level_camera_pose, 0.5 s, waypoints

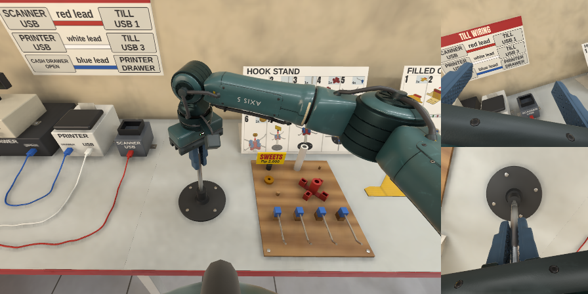R -53 378 365, -1 100 1, -77 0 -63, 11. L -362 97 275, 18 7 98, 88 43 -19, 110. Base. Head 0 42. Camera 543, 0 67 74, 100 0 0
R487595341499600501423500437011 L410524319518507598588543481110 B500500500 E500500

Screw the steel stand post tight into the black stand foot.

R487594341499600501400499504000 E501500
